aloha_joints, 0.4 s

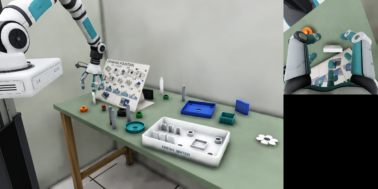R joints -67 50 92 18 49 4, 212 512 113, -28 -8 -96, 61 76 -24, 92, tips 0 -54 147, 51 -17 147, 31 44 147, -31 44 147, -51 -17 147. Torso joints 792. Base. Camera 517 -771 506, 1 94 -34, 100 -3 -4
[-1.172, 0.877, 1.614, 0.310, 0.857, 0.070, 0.58, 0.000, -0.054, 0.147, 0.051, -0.017, 0.147, 0.031, 0.044, 0.147, -0.031, 0.044, 0.147, -0.051, -0.017, 0.147, 0.792, 0.000, 0.000, 0.000]

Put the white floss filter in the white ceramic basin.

[-1.176, 0.888, 1.603, 0.318, 0.854, 0.071, 0.59, 0.000, -0.054, 0.147, 0.052, -0.017, 0.147, 0.032, 0.044, 0.147, -0.032, 0.044, 0.147, -0.052, -0.017, 0.147, 0.791, 0.000, 0.000, 0.000]
